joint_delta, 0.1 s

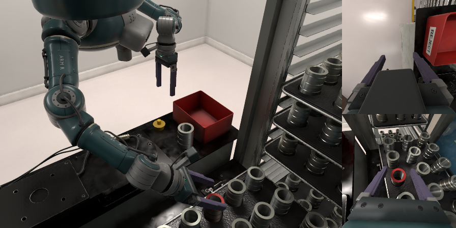R joints 28 61 -41 55 -52 38 -76, 448 -399 113, 70 34 -63, 43 -90 0, 67. L joints 55 18 -73 117 61 -102 134, 242 12 153, 0 -11 -99, 70 -71 7, 80. Torso joints 629. Camera 405 -831 701, -13 78 -62, 99 17 0

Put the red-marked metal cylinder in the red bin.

R527416516362504538407500 L500500500500500501499500
